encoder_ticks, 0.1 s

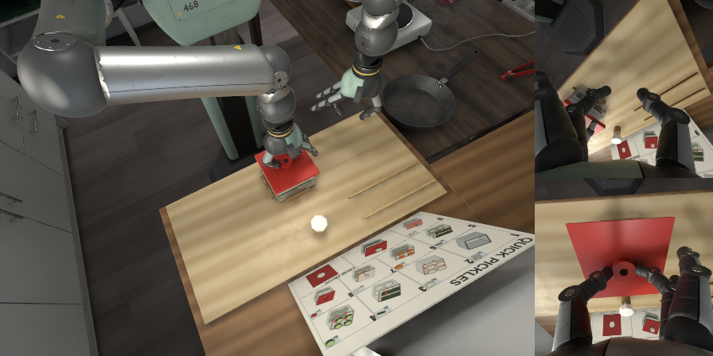R joints 101 10 -111 105 -66 5 93, 446 8 124, 0 4 -100, -2 100 4, 30, tips 0 -25 144, 23 80 145, 0 23 145, -23 79 145. L joints 116 45 -124 125 -67 7 31, 428 223 167, -1 0 -100, 71 70 -1, 38, tips 0 29 145, 23 -101 131, 0 -27 147, -23 -103 129. Torso joints 807. Base. Camera 778 -137 761, -43 11 -90, 44 89 -10
3192,2167,783,3243,1294,2104,3102,30,0,-25,144,23,80,145,0,23,145,-23,79,145,3368,2555,636,3470,1281,2128,2396,38,0,29,145,23,-101,131,0,-27,147,-23,-103,129,807,0,0,2048

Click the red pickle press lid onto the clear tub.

3192,2170,785,3248,1293,2106,3103,15,0,-12,141,23,80,145,0,4,140,-23,78,145,3370,2556,637,3472,1280,2130,2398,38,0,28,145,23,-103,128,0,-27,147,-23,-102,130,806,0,0,2048
